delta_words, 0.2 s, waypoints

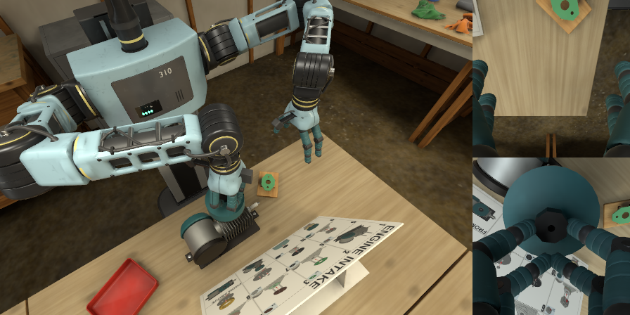R -46 492 262, 0 100 0, 32 0 95, 24, tips 18 -20 130, 19 20 131, -19 5 127, -19 -6 127. L 135 508 439, 0 100 1, -54 -1 84, 112, tips 19 66 131, 19 -66 131, -19 -66 131, -19 66 131. Base. Camera 723, -5 79 61, 100 7 0

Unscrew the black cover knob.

R away 14 ccw 37 close 15t500517494i500474489m500489494r500511494 L right 0 B500500500
